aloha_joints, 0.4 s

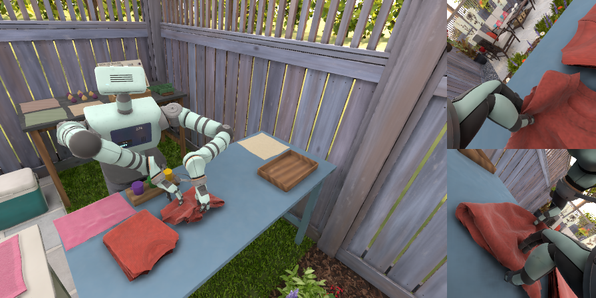R joints 125 25 -116 120 53 -73 146, 457 63 34, 16 7 -98, 90 41 18, 48, tips 13 9 104, 17 70 105, 3 70 105. L joints 85 52 -64 102 83 -95 98, 594 121 69, -11 0 -99, -99 -1 11, 4, tips 13 -21 104, 18 -38 104, 3 -38 105. Torso joints 140. Base. Camera 1154 -206 775, -68 51 -53, 58 81 4
[1.478, 0.915, -1.125, 1.783, 1.447, -1.660, 1.718, 0.05, 0.013, -0.021, 0.104, 0.018, -0.038, 0.104, 0.003, -0.038, 0.105, 2.178, 0.445, -2.018, 2.094, 0.929, -1.270, 2.548, 0.60, 0.013, 0.009, 0.104, 0.017, 0.070, 0.105, 0.003, 0.070, 0.105, 0.140, 0.000, 0.000, 0.000]

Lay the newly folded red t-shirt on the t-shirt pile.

[1.479, 0.914, -1.125, 1.782, 1.447, -1.660, 1.718, 0.00, 0.016, -0.053, 0.091, 0.015, -0.021, 0.094, 0.005, -0.028, 0.099, 2.169, 0.398, -2.001, 2.080, 0.939, -1.324, 2.587, 0.60, 0.013, 0.009, 0.104, 0.017, 0.070, 0.105, 0.003, 0.071, 0.105, 0.140, 0.000, 0.000, 0.000]
